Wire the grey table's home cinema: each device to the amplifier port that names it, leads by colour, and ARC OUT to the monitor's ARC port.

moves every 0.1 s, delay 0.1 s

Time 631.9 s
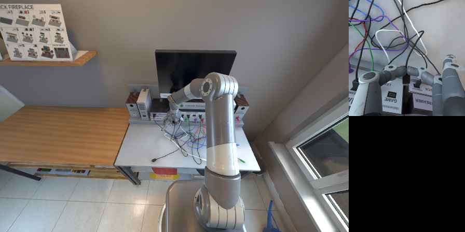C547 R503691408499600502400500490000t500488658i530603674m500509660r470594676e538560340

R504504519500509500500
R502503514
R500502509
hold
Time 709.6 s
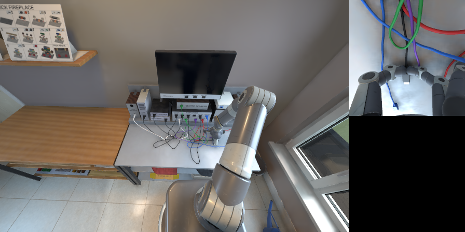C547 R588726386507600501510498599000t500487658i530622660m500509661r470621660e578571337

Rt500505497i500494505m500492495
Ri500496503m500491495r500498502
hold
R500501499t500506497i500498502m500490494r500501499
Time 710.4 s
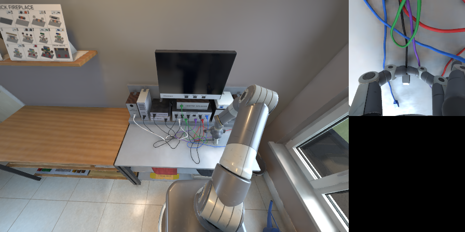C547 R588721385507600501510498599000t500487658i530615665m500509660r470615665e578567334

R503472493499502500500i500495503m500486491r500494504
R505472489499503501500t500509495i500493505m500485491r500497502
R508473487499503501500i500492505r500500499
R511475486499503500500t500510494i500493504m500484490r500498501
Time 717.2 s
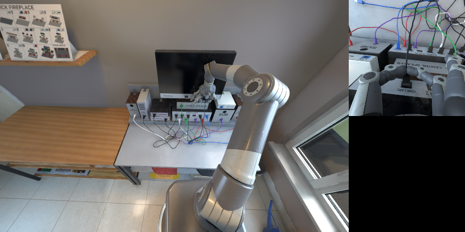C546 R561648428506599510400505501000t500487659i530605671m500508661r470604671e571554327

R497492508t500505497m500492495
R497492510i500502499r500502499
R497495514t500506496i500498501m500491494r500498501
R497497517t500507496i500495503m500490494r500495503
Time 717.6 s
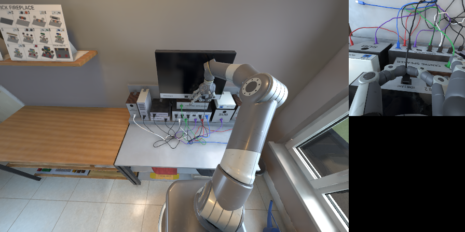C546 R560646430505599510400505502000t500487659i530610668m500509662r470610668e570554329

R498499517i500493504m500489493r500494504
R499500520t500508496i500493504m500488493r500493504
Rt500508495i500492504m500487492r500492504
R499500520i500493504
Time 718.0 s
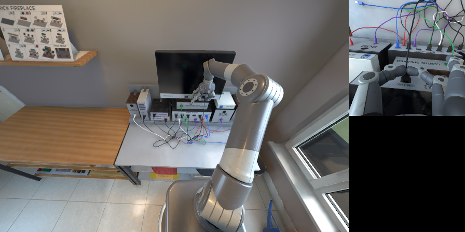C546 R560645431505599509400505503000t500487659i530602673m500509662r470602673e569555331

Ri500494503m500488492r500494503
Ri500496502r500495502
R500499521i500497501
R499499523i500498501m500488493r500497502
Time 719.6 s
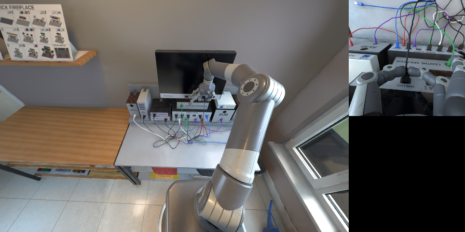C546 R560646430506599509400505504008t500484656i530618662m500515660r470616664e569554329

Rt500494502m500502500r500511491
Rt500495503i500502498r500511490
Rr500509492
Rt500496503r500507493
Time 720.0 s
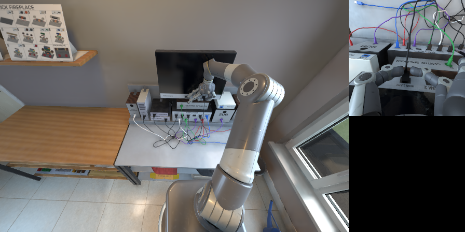C546 R560646430505599509400505504014t500481656i530624657m500518660r470628654e569555329

R501496502t500496503
R500486497t500494503m500501500r500497503
R501479485500500500500t500493502m500503500r500495505
R503476469500501500500t500497500
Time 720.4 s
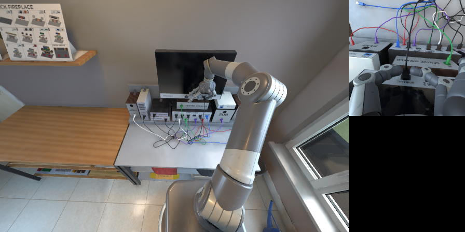C547 R560641427506599509400505504019t500476659i530624657m500518660r470627655e569551324

R511482459500504500500t500501499
R521495455499506501500
R529509457499509501500
R533517460499511501500e510487471
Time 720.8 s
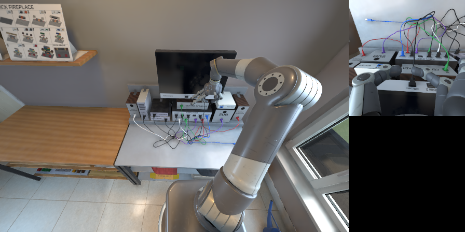C547 R568638408506599509401505513021t500476658i530624657m500520660r470624658e570539308

R534522464499513501500
R535525467499515501500
R535528470499517501500
R536530472499518501500
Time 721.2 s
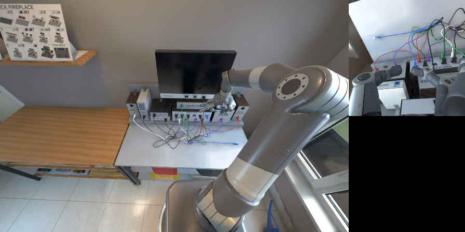C547 R583649393506600507406504535021t500477658i530624657m500520660r470624658e574536300

R536531474500520501500
R535533476500523501500
R535535478500525500500
R535536480500527500500
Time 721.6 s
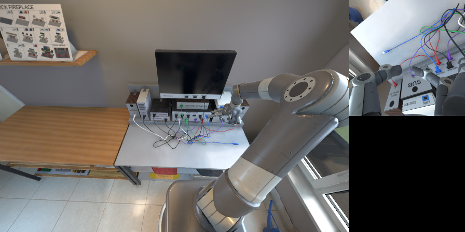C547 R599664382507600504424502565021t500477658i530624657m500520660r470624658e579539300

R534537483501528501500
R534539485501530501500
R533541489501532500500e519520514
R532542493501533500500
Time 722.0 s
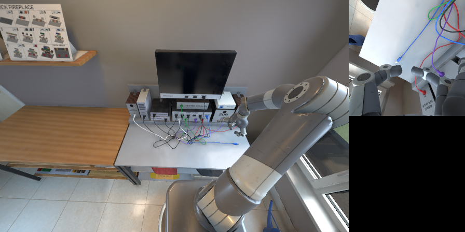C547 R614682375507600502462501593021t500477658i530624657m500520660r470624658e587546304

R529543498501532500500
R524543505501531500500
R516538511502526499500
R509529513502518499500
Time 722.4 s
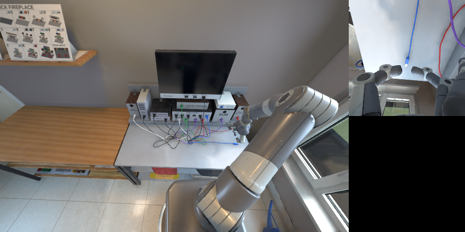C547 R625700376507600500508499600021t500477658i530624657m500520660r470624658e593559314

R503520510501510499500
R500514505
R500509501
hold
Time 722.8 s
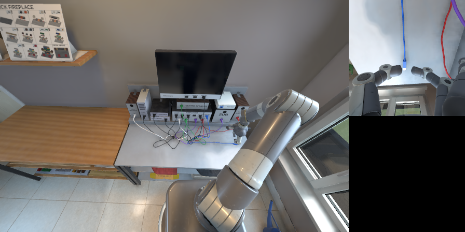C547 R626707379507600500517499598021t500477658i530624657m500520660r470624658e594564319

hold
R499500500500500500500
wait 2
R501501500
R505508498
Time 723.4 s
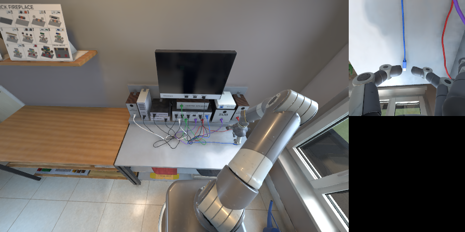C547 R626708379507600500517499598021t500477658i530624657m500520660r470624658e594564319

R510516496
R512522495
R512523496501499500500
R508520497
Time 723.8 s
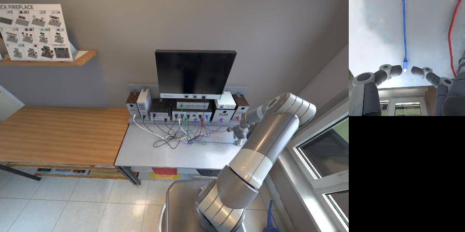C547 R630715377507600500517499599021t500477658i530624657m500520660r470624658e598571321

R504517498
R502515500
R500514500
R499508499
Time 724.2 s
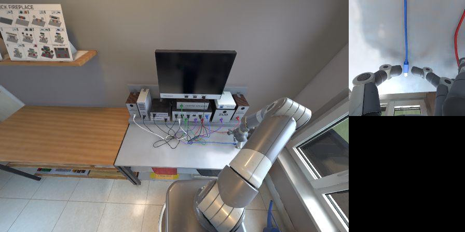C547 R632724376507600501516498599021t500477658i530625656m500520660r470624658e600576322

hold
R499499496i500500501
R499498493
R499497491
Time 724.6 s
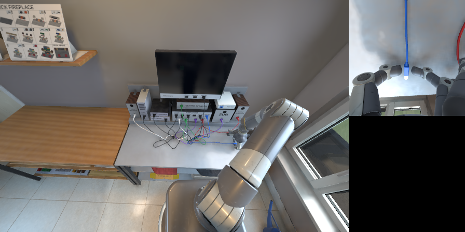C547 R632724375507600501516498599021t500477658i530626656m500520660r470624658e600575322

R499497492i500498502
R499497492
R499497492i500499501
R499497492
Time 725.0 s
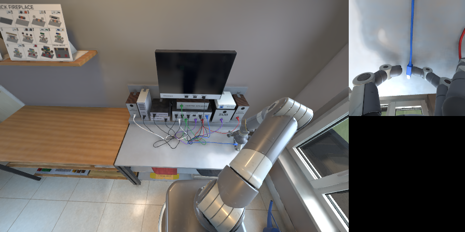C547 R631723372507600501516498599021t500477658i530625657m500521660r470624658e600572320

R498495493
R498487498
R495478503499501500500
R490474508
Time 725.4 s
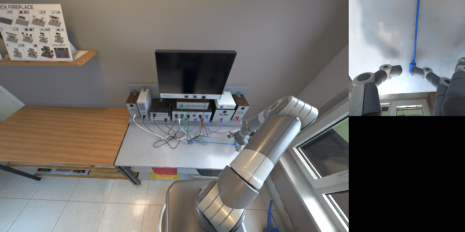C547 R630718370507600501517498599021t500477658i530624657m500521660r470624658e598568318

R486475512500502500500e490485496
R486479511e491488497
R490484507500502500500
R494491504
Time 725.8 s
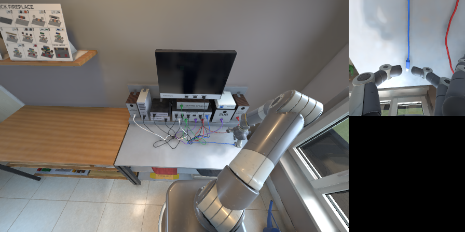C547 R625708374508600501519498598021t500477658i530624657m500521660r470624658e593561317

hold
hold
hold
hold
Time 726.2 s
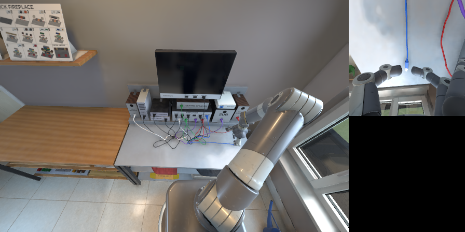C547 R624707375508600500520498598021t500477658i530624657m500521660r470624658e593561317

R506508500
R512517499
R515524498
R515524498
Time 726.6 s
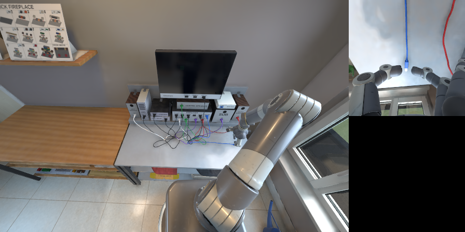C547 R627712374507600500520498598021t500477658i530624657m500521660r470624658e596567319

R510521498500500500500
R505518499
R502516500
R500513500
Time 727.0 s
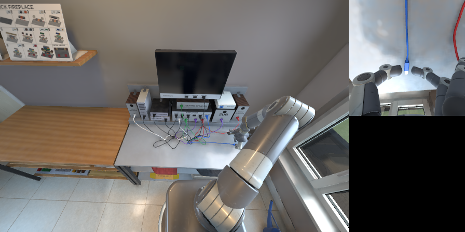C547 R631721374507600500520499598021t500477658i530625657m500521660r470624658e600573321

R500508499
R500502500
R500499503
R501499507
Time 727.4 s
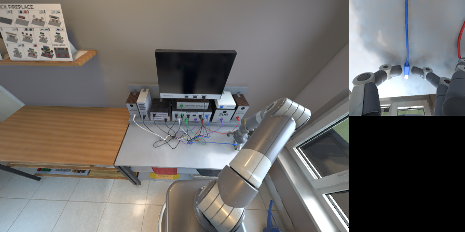C547 R631724374507600500520498598021t500477658i530625657m500521660r470624658e600575322

R502498508
R502497508
R501497508
R501497508
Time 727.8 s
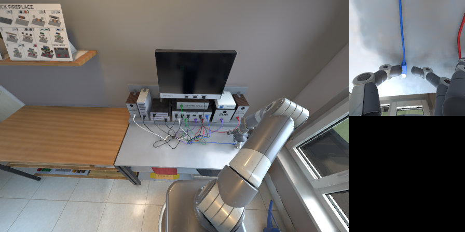C547 R632723378507600500520498598021t500477658i530625657m500521660r470624658e600576323

R501496508
R501494507
R498486504
R494478500500499500500
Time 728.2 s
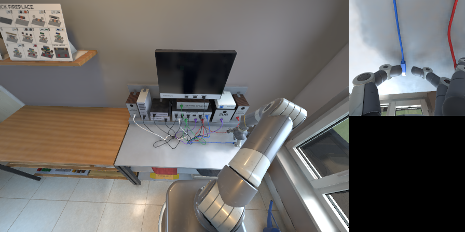C547 R633720380507600500520499598021t500477658i530625657m500521660r470624658e599575323

R488475497500498500500
R484476496500497500500
R484480496500497500500
R488484497
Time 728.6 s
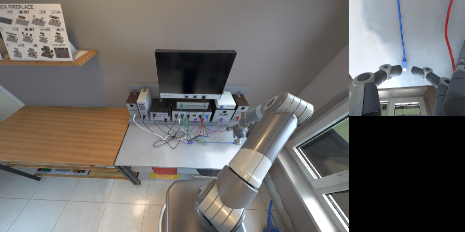C547 R627710380508600501517498599021t500477658i530625657m500521660r470624658e594565320

R494491498499499501500
hold
Rr500503497
hold
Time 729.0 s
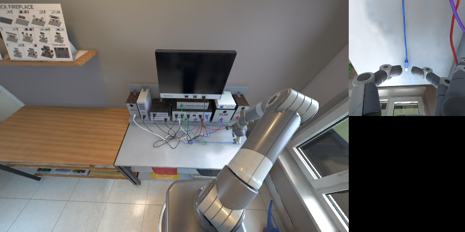C547 R624707379507600500515499599021t500477658i530625657m500521660r470624658e593563319

Rr500502498
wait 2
R501511500501499494500t500502499m500498499r500501499
R503522500501499489500t500506497i500497502m500491496r500499501
R503528500501498486500t500503499i500499500m500496499r500502498
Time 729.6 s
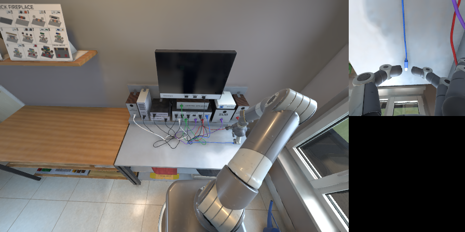C546 R625710379512599501515497599019t500477658i530625657m500520660r470622659e589565324

R504529500501498485500t500507497i500497502m500490496r500499501
R502525500501498490500t500499501i500503498m500503502r500503497
R500520500501499495500
R502515499500500497500t500497502m500506503
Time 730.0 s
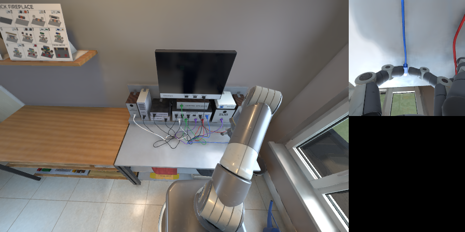C547 R627721379528596502512494599009t500482656i530624658m500514658r470622660e579571336

R501511499r500504496
hold
R500502499
Rr500503497
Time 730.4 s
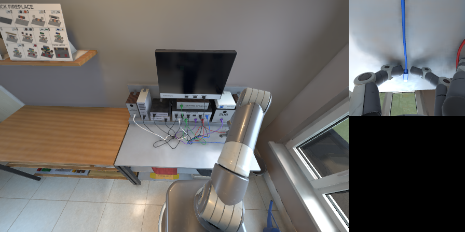C547 R627725379530595502512494599015t500480658i530625656m500518660r470622660e578573338

hold
Rt500504500m500497500
Rt500505500m500495500
Rt500505500
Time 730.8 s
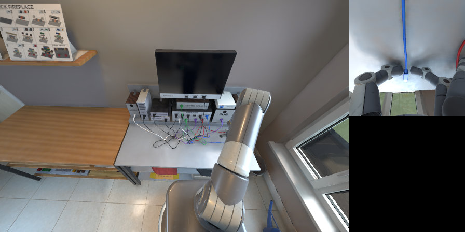C547 R627725379530595502512494599011t500482658i530625656m500516660r470621661e577573338

Rt500504500m500495500
Rt500504500m500495500
Rm500495500
Rt500504500m500495500
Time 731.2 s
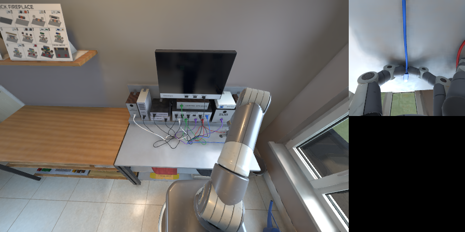C547 R627725379530595502512494599002t500486658i530625656m500511660r470621661e577573338

Rt500501499m500498499
Rt500503498i500497502m500495497r500502498
R500500500i500496503m500494497r500501499
Ri500495504r500500499
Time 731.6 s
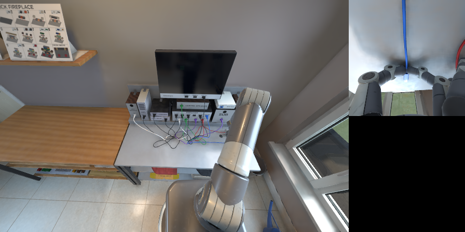C547 R627725379530595502512494599000t500486658i530623658m500510660r470620662e577573338

Rt500504498i500494505m500493497r500500499
Rm500493496r500500499
Rt500505497i500494505m500492495r500501499
Ri500493505m500491495
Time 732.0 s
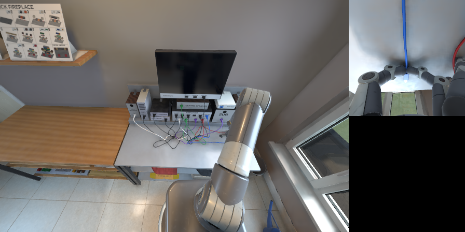C547 R627725379530595502512494599000t500486658i530618662m500509660r470614666e577573338

Rt500506497i500492505r500503498
Rt500506496i500493505m500490494
Rt500507496i500493505m500489494r500502498
Ri500495504
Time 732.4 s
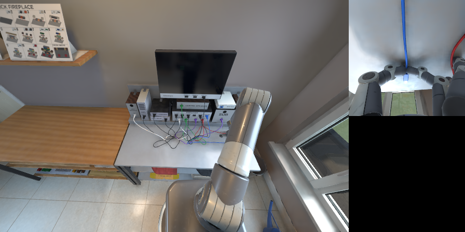C547 R627725379530595503512493599000t500487658i530615664m500509660r470615665e577573338

R500498499t500508496i500493505m500488493r500499500
R500493499500500501500t500508495i500492505m500487492e506493493
R503487498501500502500e513488486
R510480494504501504500t500509495i500494504m500486492r500504497
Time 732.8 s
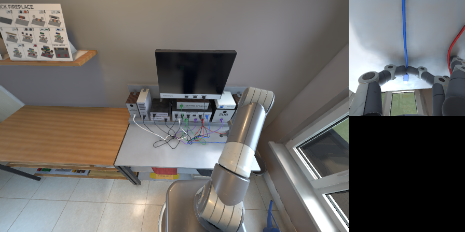C547 R628722378529596504512493599000t500487658i530608669m500509660r470609670e580570335

R516478491507501505500i500495503m500485491r500504497
R524480486509501505500
R529483484510501504500t500510494i500496502m500483490r500503498
R531484483510501504500
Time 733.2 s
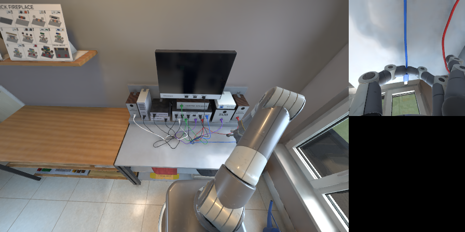C547 R637714373523596515514481597000t500487658i530604672m500509660r470609670e592563320

R529484484510500504500t500511493i500496502m500482489r500502498
R525484485510499504500e533496450
R521484487511498504500t500512492i500496502m500481487r500499500e530498449
R510483492512494503500e527499448
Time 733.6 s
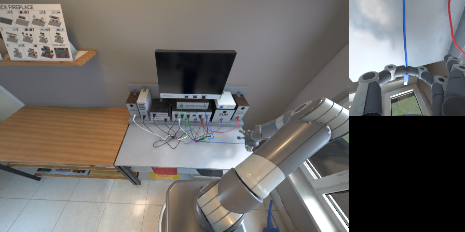C547 R648706367517594530515467593000t500487658i530600674m500509660r470606672e606560298

R499483497512491502500t500513492i500496502m500480486r500503498
R492483500513489501500
R489484501513488501500
R487483502514487501500e523520438
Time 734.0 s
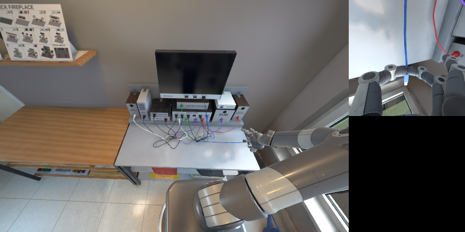C547 R645698367508585551499449586000t500488658i530596675m500509660r470605672e615562275

R484483503515486501500i500498501r500503498e522527437
R482482505516484502500e522538434
R480480507517482502500e521552432
R479479508518482503500e517559438
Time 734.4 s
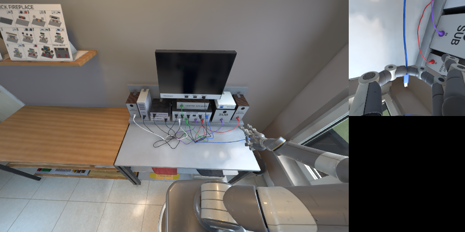C547 R637690369495573568482432571000t500488658i530595676m500509660r470605672e624576248

R482482508515484505500e511548461
R484486510513486506500t500513492m500479486e508534483
R483489512512486506500e507527493
R481488515512484508500e509535499
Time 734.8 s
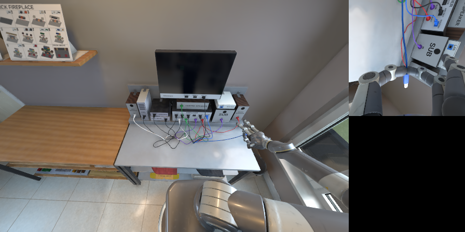C547 R630683373474557578473418551000t500488658i530595676m500509660r470605672e627592238

R477485520514481511500e512549506
R475484525515478513500
R474485527515477515500
R472486529514477516500
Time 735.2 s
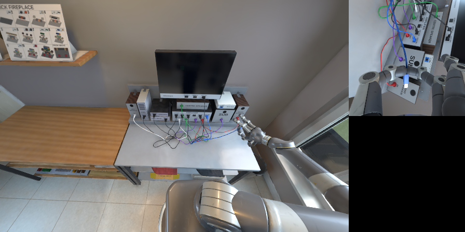C547 R619675384441532574478405523000t500488658i530595676m500509660r470605672e632613246

R472487531512477515500
R473488533510478514500
R475491534508481513500
R478493534505483511500
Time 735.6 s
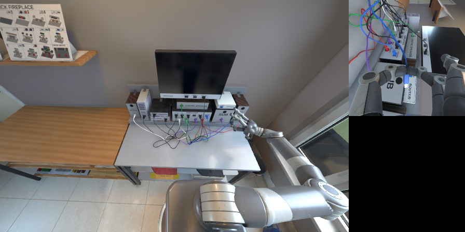C547 R607669397416506554494400503000t500488658i530595676m500509660r470605672e632630273

R480494534503485509500
R483495530502488507500
R487497523501491505500
R492498517501495503500
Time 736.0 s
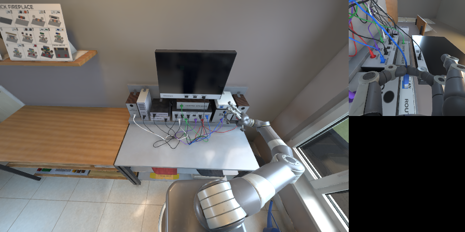C547 R600667410407495537505400499000t500488658i530595676m500508660r470605672e624637300

R496498514
R498499509
hold
R500500501
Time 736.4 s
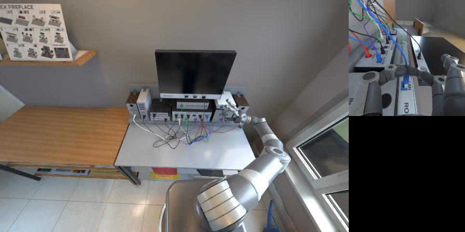C547 R599666414407494535506400498000t500488658i530595676m500508660r470605672e621638307

R500500500
hold
hold
hold
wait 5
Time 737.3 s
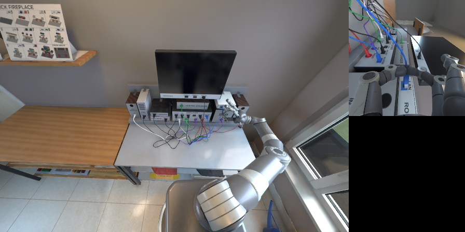C547 R599666414407494535506400498000t500488658i530595676m500508660r470605672e621638307

hold
hold
hold
hold
R500500500
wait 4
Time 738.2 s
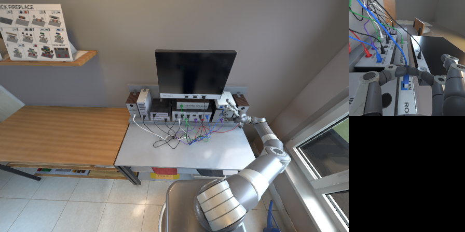C547 R599666414407494535506400498000t500488658i530595676m500508660r470605672e621638307

hold
hold
hold
hold
hold
